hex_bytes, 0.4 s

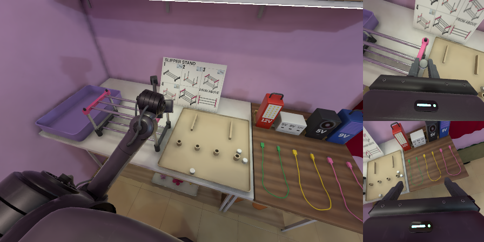R 468 320 87, 20 73 65, 89 15 -44, 110. L -86 423 495, 2 71 70, 100 0 -3, 22. Base. Head 26 45. Camera 664, 0 71 70, 100 0 0

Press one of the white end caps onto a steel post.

801804802800800800000A5442F99F81E8037E7FF9800800800800800
